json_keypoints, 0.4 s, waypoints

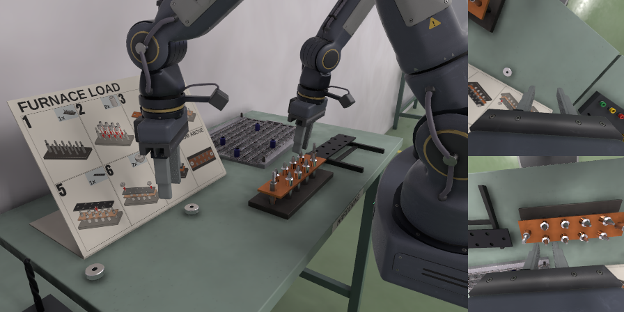R 387 -86 90, 14 -1 -99, 8 100 0, 26. L 469 307 140, 0 0 -100, -40 92 0, 44. Base. Camera 100 716 418, 47 -79 -39, -86 -51 -1
{"right": {"points": [370.4, -85.0, 209.1, 385.0, -108.7, 90.2, 388.7, -63.2, 90.3]}, "left": {"points": [469.3, 307.8, 259.9, 456.4, 336.7, 139.8, 481.9, 277.9, 140.0]}, "base": [0.0, 0.0, 0.000]}

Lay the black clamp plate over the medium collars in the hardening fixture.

{"right": {"points": [371.1, -114.4, 256.5, 388.4, -141.0, 137.5, 382.1, -85.7, 137.2]}, "left": {"points": [515.3, 380.5, 231.6, 502.5, 410.3, 111.7, 528.1, 351.5, 111.5]}, "base": [0.0, -0.1, 0.000]}
